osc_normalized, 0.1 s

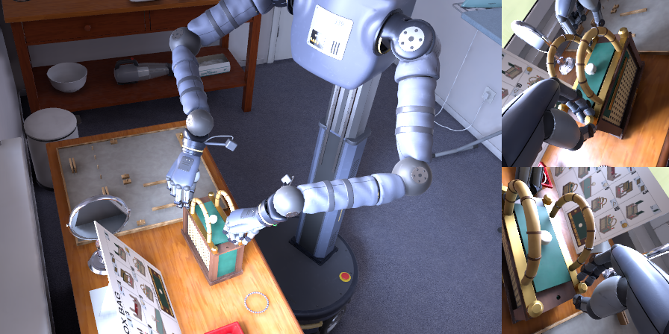R 553 -77 146, 0 0 -100, 92 39 0, 20, tips 15 29 125, 24 65 125, 6 64 126, -10 40 66, -21 39 60. L 546 124 146, 0 0 -100, -47 88 0, 8, tips 14 -36 123, 23 -60 125, 7 -58 125, -10 -43 56, -22 -41 51. Base. Camera 1247 684 1202, -58 -46 -67, -68 73 9

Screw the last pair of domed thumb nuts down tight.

[0.000, 0.000, 0.000, 0.000, 0.000, 0.000, 0.81, 0.000, 0.007, 0.000, 0.000, -0.006, 0.000, 0.000, -0.007, 0.000, 0.000, 0.000, 0.000, 0.000, 0.000, 0.000, 0.000, 0.000, 0.000, 0.000, 0.000, 0.000, 1.00, 0.000, 0.000, 0.000, 0.000, 0.000, 0.000, 0.000, 0.000, 0.000, 0.000, 0.000, 0.000, 0.000, 0.000, 0.000, 0.000, 0.000, 0.000]
